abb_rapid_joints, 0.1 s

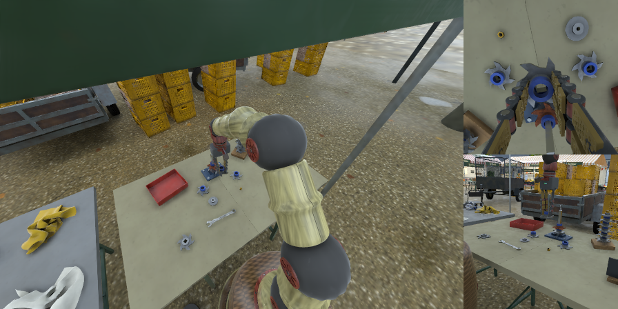R joints -8 12 27 85 0 55 -2, 617 87 179, 1 0 -100, -18 98 0, 32. Torso joints 163. Base. Camera 56 172 856, 68 -18 -71, -25 -97 0
MoveAbsJ [-8.2,12.2,27.2,85.1,0.3,54.7,-2.2], vmax, fine, tool0;
g_MoveTo 31.9;
Set_torso [162.9];
Set_base [0.0,0.0,0.0];

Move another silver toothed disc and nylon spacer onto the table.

MoveAbsJ [-8.1,13.0,30.2,87.4,0.3,48.6,-2.4], vmax, fine, tool0;
g_MoveTo 0.0;
